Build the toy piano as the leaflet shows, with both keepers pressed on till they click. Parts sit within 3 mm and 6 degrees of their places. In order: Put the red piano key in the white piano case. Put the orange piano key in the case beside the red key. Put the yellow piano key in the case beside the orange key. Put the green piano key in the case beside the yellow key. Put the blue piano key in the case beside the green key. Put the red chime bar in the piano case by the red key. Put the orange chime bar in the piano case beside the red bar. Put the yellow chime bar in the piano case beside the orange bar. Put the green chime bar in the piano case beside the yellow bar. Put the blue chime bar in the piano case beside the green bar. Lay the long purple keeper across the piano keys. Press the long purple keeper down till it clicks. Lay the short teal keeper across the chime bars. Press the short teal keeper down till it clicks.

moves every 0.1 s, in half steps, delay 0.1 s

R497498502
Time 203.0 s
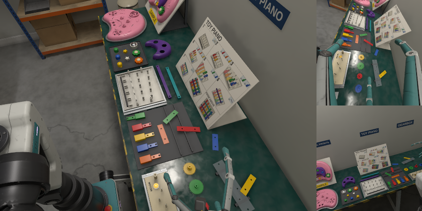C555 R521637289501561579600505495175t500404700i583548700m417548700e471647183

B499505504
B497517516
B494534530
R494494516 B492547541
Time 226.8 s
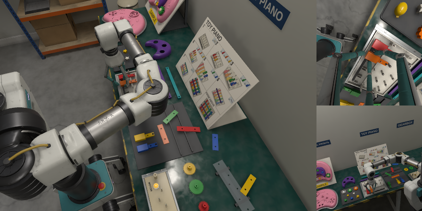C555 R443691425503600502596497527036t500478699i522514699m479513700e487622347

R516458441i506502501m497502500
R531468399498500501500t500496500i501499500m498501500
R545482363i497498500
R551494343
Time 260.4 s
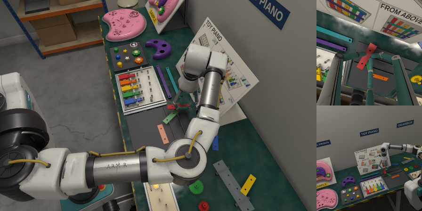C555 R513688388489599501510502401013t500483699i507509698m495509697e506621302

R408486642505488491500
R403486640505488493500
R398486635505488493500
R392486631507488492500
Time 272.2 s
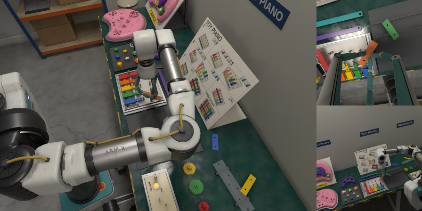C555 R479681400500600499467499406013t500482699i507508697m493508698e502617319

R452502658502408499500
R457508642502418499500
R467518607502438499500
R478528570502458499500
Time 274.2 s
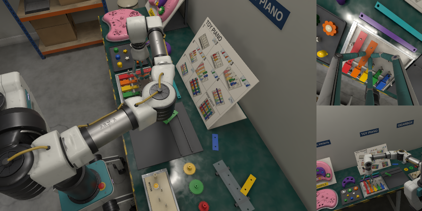C555 R470688431499600505527505404013t500482699i507508697m493508698e492620340

hold
hold
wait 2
Rt500505499i501497500m499497499
Rt500499500i508501501m492501501
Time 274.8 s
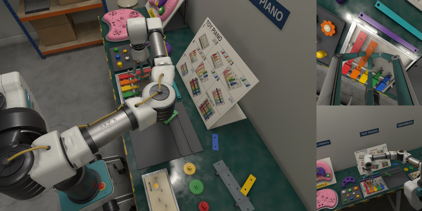C555 R471689431499600505527505404013t500482699i507508697m493508698e492620340

Rt500495501i513504502m487504502
Rt500494501i513504502m487504502
Ri507503501m493503501
Rt500499500i502501500
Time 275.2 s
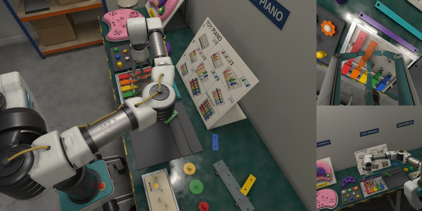C555 R471689431499600505527505404034t500476700i520511699m480511699e492620340

hold
R496496502
R497480499
R502464495t500497500i502502500m498502500
R523458469498496501500
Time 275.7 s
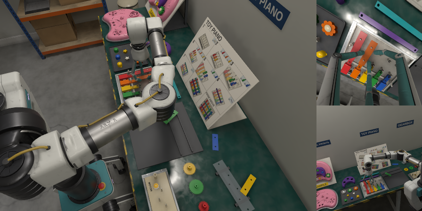C555 R471687431499600505527505404036t500475700i521512699m479512699e492619340

R548462437499492503500m498501500
R574476405499488503500
R593486380500486504500
R601494368499484507500
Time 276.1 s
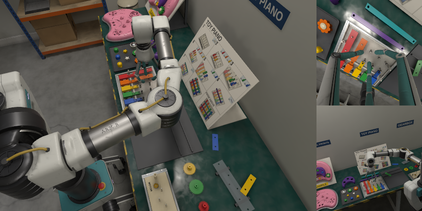C555 R480683419498600505532506405040t500473700i523514699m477513700e498618328

R605498363499484507500
R607502362499484507500
R607502362498484505500
R606502361498484505500
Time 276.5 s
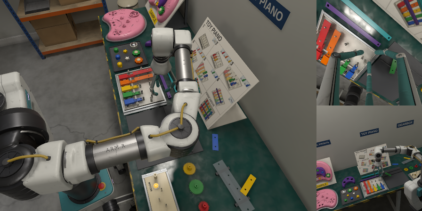C555 R494683401494600505539507408041t500473700i523514699m477513700e504619312

R606500361498484505500
R606500361498484505500
R607500362498484505500
R607502362498484505500
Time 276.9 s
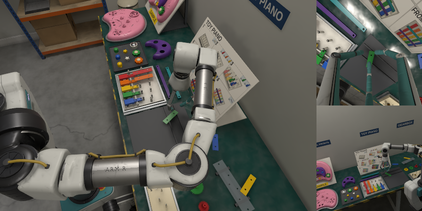C555 R513683377490599504547508412041t500473700i523514699m477513700e507620287

R607502362496482506500
R607502362496482506500
R607500362496482506500
R607500362498484505500
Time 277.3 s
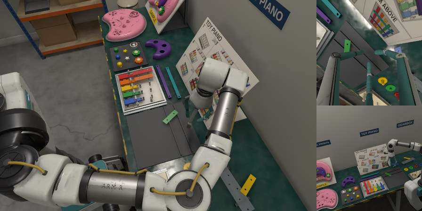C555 R529684356486599502555509417041t500473700i523514699m477513700e506620272

R607500362498484505500
R607502362498484505500
R607502362497484504500
R605500363497484504500
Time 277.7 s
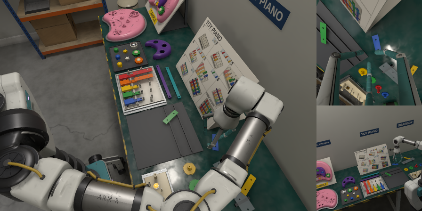C555 R546685335483599500561510422041t500473700i523514699m477513700e505620263

R605500363497484504500
R604500361495484504500
R605500363495484504500
R596506372495484504500
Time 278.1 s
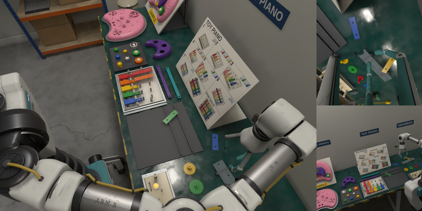C555 R562685314480598497567511427041t500473700i523514699m477513700e504618262

R587512385497486504500
R561524415498488501500
R539530446498492501500
R518526473
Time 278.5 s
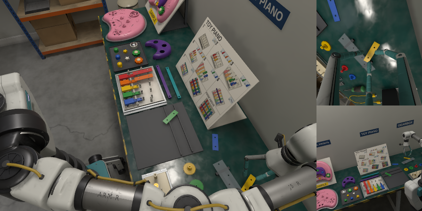C555 R574688299478597495571513431041t500473700i523514699m477513700e506617268

hold
hold
hold
hold
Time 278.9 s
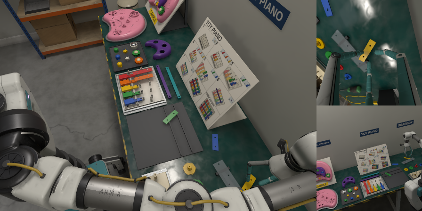C555 R575691297478597495572512432041t500473700i523514699m477513700e506618270

hold
hold
R494496501
R492496502
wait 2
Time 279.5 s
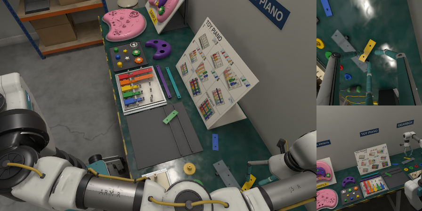C555 R575691297478597494572512432041t500473700i523514699m477513700e506618269

hold
hold
R492506506498500496500t500499500i501500500m499501500
R487518511496500495500
R486526509
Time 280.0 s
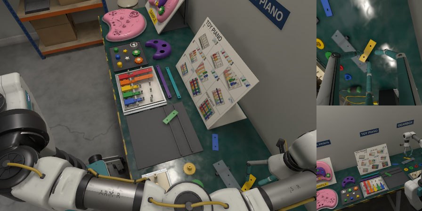C555 R574692298479598494572511432042t500472700i524514699m476514700e506618268

R487528504496500497500
R490520503
hold
hold
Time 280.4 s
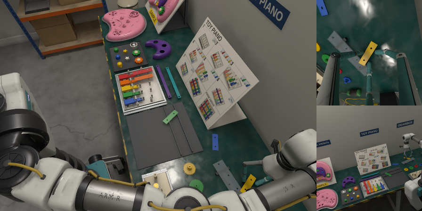C555 R573696298480598492572509432042t500472700i524514699m476514700e505620267

Rt500503500i498499500m502498500
Rt500509500i493496500m507496500
Rt500512500i490494500m511494500
Rt500511500i490494500m510494500
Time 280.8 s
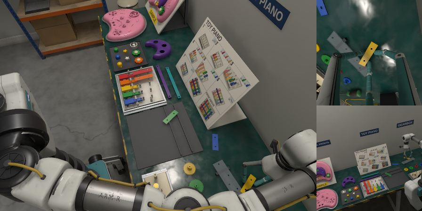C555 R573696298480598492572509432031t500478700i518511700m482512700e505620266

Rt500504498i498498499m502497498
Rt500508496i496494497m504494497
Rt500509495i496493496m504493496
Rt500512497i494492497m506492497
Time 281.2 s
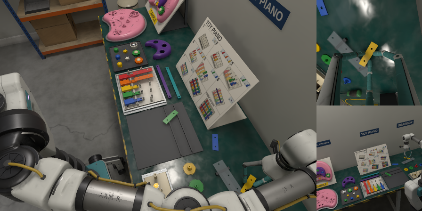C555 R573696298480598492572509431025t500480699i515511699m485511699e505620266

Rt500508499i494495498m506494498
Rt500506499i494495498m507495498
hold
hold
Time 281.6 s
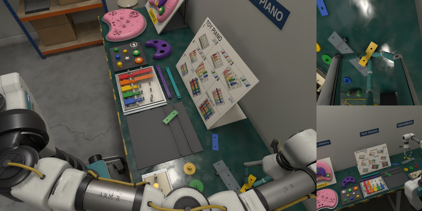C555 R573695298480598493572509431018t500483698i512509697m489509697e505620267

R496500500
hold
R496498500
hold
R498488501
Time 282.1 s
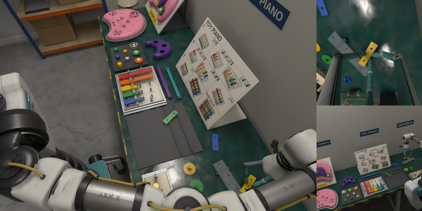C555 R573695298480598493572509431018t500483698i511509697m490509697e505620267

R499476503
R495450507
R485426516499502498500
R464416541501504497500
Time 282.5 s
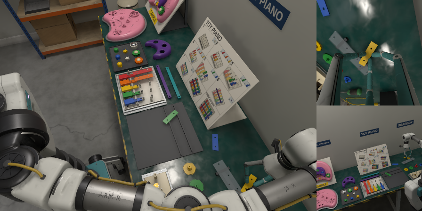C555 R573692299480598492572509431017t500483698i511509697m491509697e505618266

R438422570500508496500e494472474
R414444599502512495500e492484470
R394468617502516495500
R386484628502518495500
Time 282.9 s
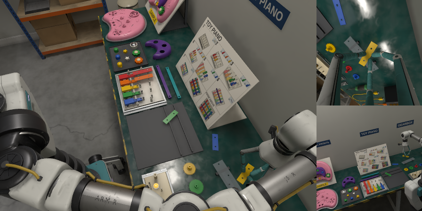C555 R565681309483598493570507429016t500483698i511509697m491509697e504614261

R381494632502518495500
R381496637502518495500
R381496637502518495500
R380496635503518496500
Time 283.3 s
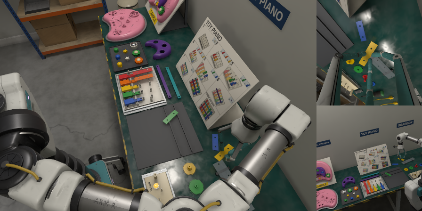C555 R548680329486599495563505422016t500483698i511509697m491509697e504616263

R382498634502518495500
R382498634502518495500
R383496636502518495500
R381496637502518495500
